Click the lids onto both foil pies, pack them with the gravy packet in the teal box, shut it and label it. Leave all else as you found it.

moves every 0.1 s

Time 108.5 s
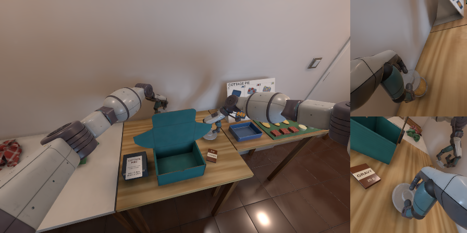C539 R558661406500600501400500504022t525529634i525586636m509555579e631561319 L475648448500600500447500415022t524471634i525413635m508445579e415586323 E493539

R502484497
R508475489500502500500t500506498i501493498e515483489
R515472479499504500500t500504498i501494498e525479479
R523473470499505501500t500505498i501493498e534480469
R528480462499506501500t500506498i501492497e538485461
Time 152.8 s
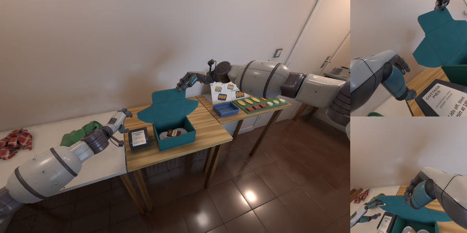C539 R508589425422558474468500595000t522546653i530564654m506565655e627548323 L429635401509577564489564424066t522485653i530399655m506399654e355609251 E493539

R502500493508500503500
R504501489512500505500
R505502486515500506500
R505504484517500506500
R504505485518500507500
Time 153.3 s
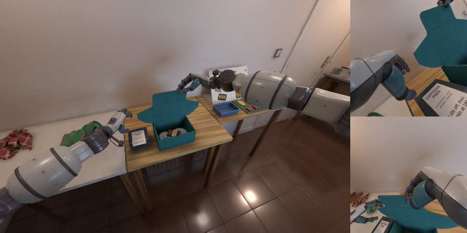C539 R509589419418556487469475592000t522546653i530565654m506564655e635559316 L429635401509577564489564424066t522485653i530399655m506399654e355609251 E493539

R504506485517499507500e511545479
R503508486517499507500i499492496e507547479
R502509488517499506500
R502510490516500506500
R501512491515500506500
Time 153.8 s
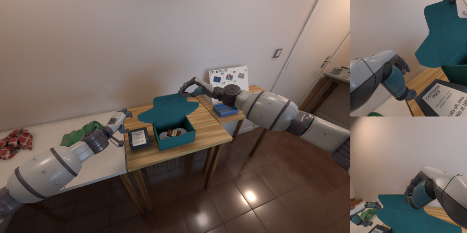C539 R511590414413549504473445579000t523547652i530567654m506563654e638583305 L429635401509577564489564424066t522485653i530399655m506399654e355609252 E493539

R501513492515499506500
R500515493516499506500
R499517493517499507500t498509497i499488496m500496498e470569477
R499518494517500507500t498509497i499489497e461571476
R499520495517500506500e453569476
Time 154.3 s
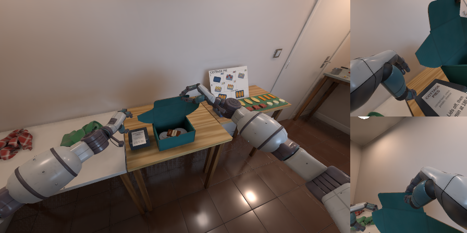C539 R513594409408536516480421558000t526551651i529570655m506563655e627614294 L429635401509577564489564424066t522485653i530399655m506399654e354609252 E493539

R499519496517500506500e447562479
R498521496517499506500e443555482
R498523498517499506500e441547486
R497522499517499506500e443537491
R496521499517499507500t497507498i500489496m501491496e450526496
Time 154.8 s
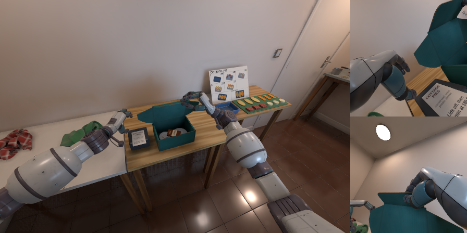C539 R514600407405518526489405529000t526550651i529569655m505567656e600640284 L429634400509577564489564424066t522485653i530399655m506399654e354609251 E493539

R496520499517499507500
R497520500517499506500t498509497i500492497
R496519502516499505500e455507509
R495520503515499505500t499505499i500496499m500495498e457504512
R495519504513499505500t500501500i500501500m500499500
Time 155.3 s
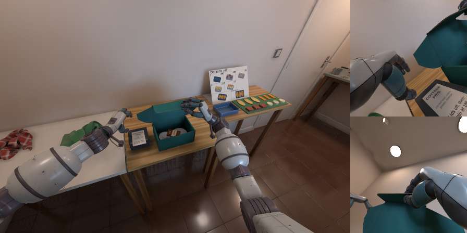C539 R514608407404498529501400497000t525549652i530568655m506568657e577647287 L429634401509576564489565424066t522485653i530399655m506399654e355609252 E493539

R496513503506499502500t501500500m500499500
R497500501496499498500t501500499i500501500m500499499
R499493498490499496500t501499499i500501500
R501491496488499496500i500501500m500499499
R502490497487500496500t500495500i500505499m501502498
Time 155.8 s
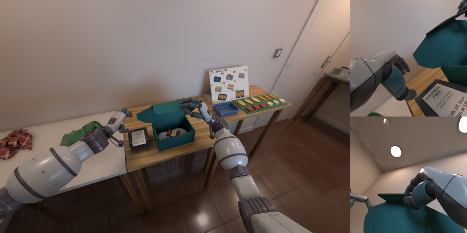C539 R514608407404501528499400502003t526547652i530570655m505572657e578647286 L429634401509576564489564424066t522485653i530399655m506399654e354609252 E493539

R503489499486500495500t498490501i500510499m501509499
R506488501485500495500t497486502i500514500m501511499e533494493
R509485502484501495500t497485501i500515499m501513498e539489495
R510485501485501495500t497486501i500515499m500512498
R508488500488500496500t498487500i500516498m499510499
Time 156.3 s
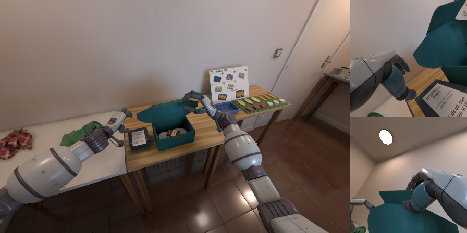C539 R517601407405518526490405529038t522530653i530589654m507587654e595643283 L429634401509576564489565424066t522485653i530399655m506399654e355609251 E493539

R504494500492500498500t499487500i500510500m499509500
Rt500488500i500506501m500509500
Rt500490500i500503501m500509500
R500500500t500495500m500506500
hold
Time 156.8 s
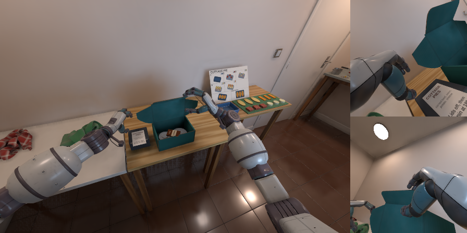C539 R518600407405521524488407535067t521513653i530601654m506601654e600641283 L429635401509577564489564424066t522485653i530399655m506399654e355609251 E493539

Rt500501500
R501500500499500500500
R507496500497500499500
R514492499494500497500t500501500
R525486498490500496500
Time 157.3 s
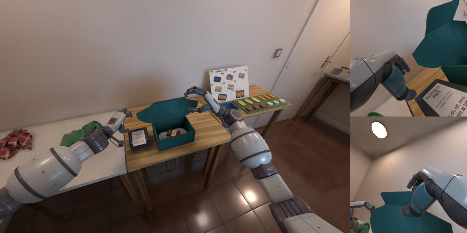C539 R521598406406524523486409539067t521514653i530601654m506601654e605639282 L429635401509576564489564424066t522485653i530399655m506399654e355609251 E493539

R534484499487501494500e553468498
R539491508490503490500e553461502
R539501518494504487500e541462507
R534512527499505485500e526469512
R529518531502505484500e515475514
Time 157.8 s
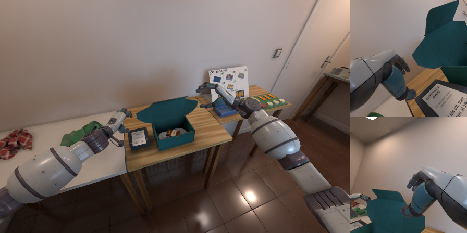C539 R540597413413544523473419553066t521515653i530601654m506601654e627621285 L429634401509576564489564424066t522485653i530399655m506399654e354609252 E493539

R528521532503505484500e509480515
R527521532503506485500e505482515
R526526531503506484500e503484514
R522528530504506484500e501487513
R515534527504507484500e498491511
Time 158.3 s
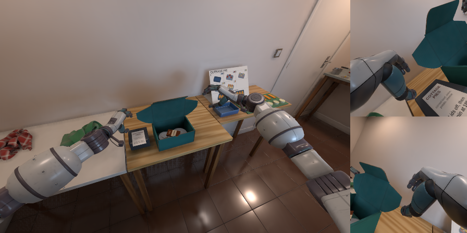C539 R554611430431564534456426551066t521515653i530601654m506601654e629612293 L429634401509576564489564424066t522485653i530399655m506399654e355609251 E493539

R507539524503507485500e496496509
R499538520503507486500e494499507
R494539514503506488500e494503505
R492529509503504491500
R494519505502503494500
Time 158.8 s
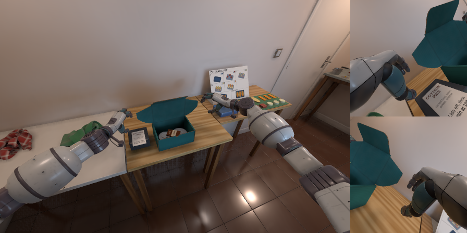C539 R555631440451576544446435553066t521515653i530601654m506601654e626612296 L429635400509577564489564424066t522485653i530399655m506399654e355609251 E493539

R496509502501502497500
hold
hold
hold
R500500500
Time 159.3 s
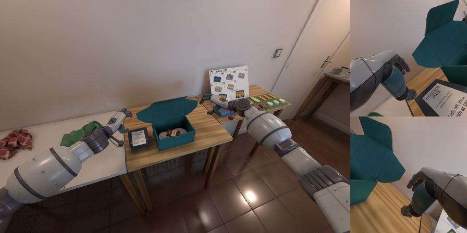C539 R554633441454577545445436553066t521515653i530601654m506601654e625613297 L429634401509577564489564424066t522485653i530399655m506399654e355609251 E493539

Re493508499
Re485516498
Re481520497
Re480520498
Re479519499
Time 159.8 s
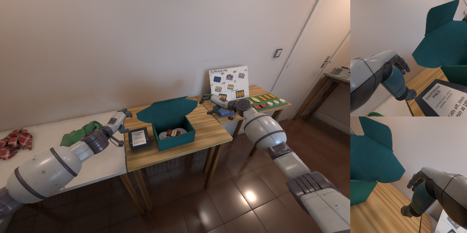C539 R555633441454576545445436553066t521515653i530601654m506601654e618620296 L429635401509577564489564424066t522485653i530399655m506399654e355609251 E493539

Re481516499
hold
hold
hold
hold
R494501499 L505500502
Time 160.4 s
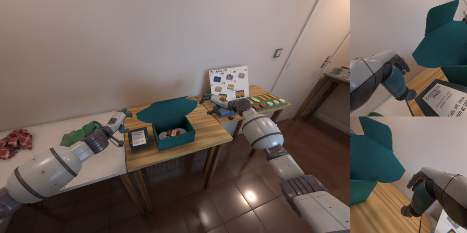C539 R555633441454576545445436553066t521515653i530601654m506601654e613624296 L429634401509577564489564424066t522485653i530399655m506399654e355609251 E493539

R488500499 L511500503
R485500498500499500500 L514500504500499500500e507505509
R485500496 L515500503
R486500493500499500500 L515500500
R488500491 L513500496
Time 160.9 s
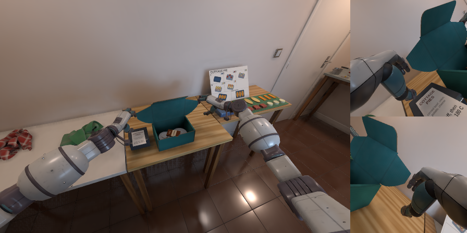C539 R547633439454577544444436553066t521515653i530601654m506601654e612626295 L436635402508577564490564424066t522485653i530399655m506399654e358612255 E493539

R493499488 L511499492
R497500485 L510499488
R499500484 L510500487
R500500484 L509501487
R501499483 L511500487
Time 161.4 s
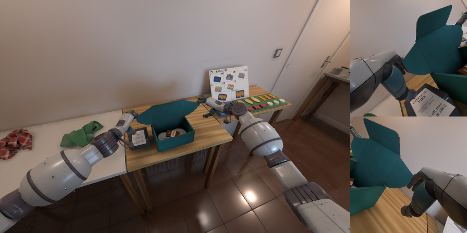C539 R546633431453577544445436553066t521515653i530601654m506601654e615628289 L441634396508576564490565424066t522485653i529399654m506399654e359614253 E493539

R499500482 L513501487i501500500
R496500479 L518501486e503505499
R494500476i501500501 L521501486
R491500475 L523500488
R487499476 L524500490
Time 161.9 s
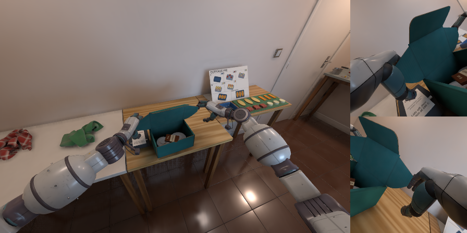C539 R544633420453576544445436553066t521515653i530601655m506601654e621630280 L450634389509576564490565424067t522485653i530399654m506399654e361618252 E493539

R484500477 L525501492
R483500478 L525502494
R482501480i500501499 L526501497e515511511
R481501482 L526500500e516509513
R481501487 L524501502e516509512
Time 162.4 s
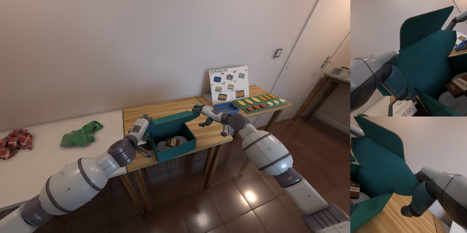C539 R535633409453577544444436553067t521515653i530602655m506601654e623632274 L463634387509576564490565424067t522485653i530399654m506399654e369624256 E493539

R484501491 L519502503i499500500
R490501495i500499500 L512502503
R498500499 L503501501
R507500503499499500500 L493500499499500500500
R515500507498499500500 L484500496498501499500
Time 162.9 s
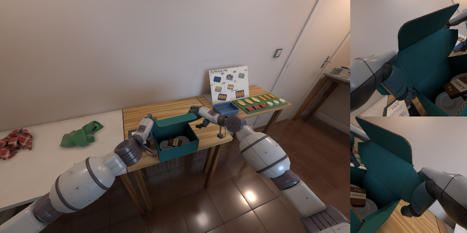C539 R531633407453577543444436553066t521515653i530601654m506601654e622633273 L467635387509577563490564424067t522485653i529399654m506399654e372626258 E493539

R526499512496498499500 L473499494497502498500
R533499516495497499500 L464499491495503498500i500500501e466471484
R536495521493497499500 L459496493493504497500e462462485
R532492524491496499500 L460492499492504495500e463457490
R517480529488495498500 L469482512490505493500i501501500
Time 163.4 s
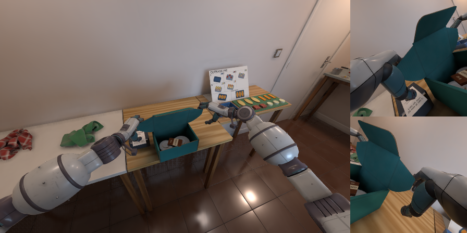C539 R547631416452582532440443556066t521515653i530601654m506601654e626624282 L450633384516582555489557419067t522485653i529399655m506399654e355610251 E493539

R502474532486494497500 L478474524487507493500
R492468534485494497500e472474557 L485467531487508493500i500500499
R488470532485494497500e465475556 L489467533487507492500
R484471530486494498500 L492469533487507492500
R483470529487494497500 L494469534488506493500
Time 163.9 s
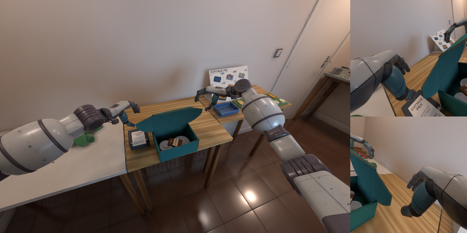C539 R544616431453588504431461561066t521515653i530601654m506601654e613609310 L442618397533589532485539409066t522485653i530399654m506399654e349585265 E493539

R479481521491496498500 L503479531492505495500
R474497510496498499500 L514496525
R472509497 L524507516
R474503487502501500500 L530503507
R476499480 L533499500502500500500
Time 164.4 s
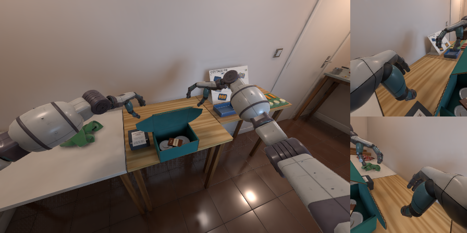C539 R530614433455589494428467561066t521515653i530601654m506601654e604605319 L451615408539589524482532407067t522485653i530399654m506399654e356583278 E493539

R477501478502500501500 L533500497502500501500
R475503478502500501500 L532502498502500501500e514511512
R475503480502500501500 L531502501502500500500e515510513
R478502483 L528503501502500500500e514510511
R483502486 L523502500
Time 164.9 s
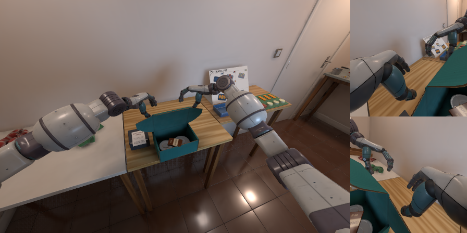C539 R518615423454589497428465560066t521515653i530601654m506601654e605612313 L467616408538589527482535408067t522485653i530399654m506399654e363589285 E493539

R489500491 L514500499
R495500495
R499500499 L501500500
hold
hold
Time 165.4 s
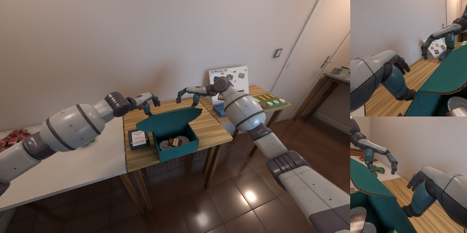C539 R515615421454589497428465560066t521515653i530601654m506601654e605613313 L471616408538588527482536408067t522485653i530399654m506399654e365591287 E493539

hold
R504495503499501502500t500502500i500498500m500498500 L493497498500498498500t500498500i500502500m500502500
R509491506497503504500t500506500i500494500m500494500 L486492496499497496500t500494500i500506500m500505500
R517487508493505506500t500509500i500491500m500491500 L476486493498495493500t500491500i500509500m500509500
R523486508490506507500t500511500i500489500m500490500 L470482489498494490500t500489500i500511500m500511500
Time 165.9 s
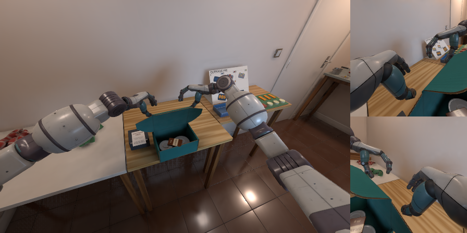C539 R519611423449586495433464565056t521519653i530596654m506596654e605612313 L466612407542587528488535407057t522481653i530404654m506403654e362590283 E493539

R527487507490506508500t500511500i500489500m500489500 L467482484498493487500t500489500i500511500m500511500
R529490504490507509500t500501500i500499500m500499500 L470485479497493485500t499500500i500501500m500501500e476498465
R532495500489507509500t500505499i500497500m500498500 L474490475497493485500t500495499i500504499m500502499e477499463
R535499497489507509500t500500499m500498500 L478493472497494485500t500501500i500502500m500502500
R535503495489507509500t500504500i500496500m500496500 L481499470497494484500t500496500m500504500
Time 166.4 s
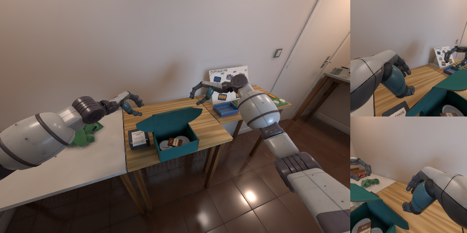C539 R534606424435575486447469579038t522529653i530587654m506588655e611612309 L451605395559575531509532406039t522472653i530414654m506412654e350590264 E493539

R533508494489507509500t500503500m500498500e518506482 L482505470497494484500t500499500i500499500m500499500
R529513493489507509500t500499501i500499500m500499500 L482514471497494485500t500491498i500504499m500502499
R526517492490507509500t500499500 L481521473497493485500t500499500i500501500m500501500
R523521491490507508500t500504499i500497499m500498499 L482528476497492487500t500497500i500502500
R519524490490507507500t500501500i500501500m500499500 L485531480497492489500t501493499i500505499m500503500
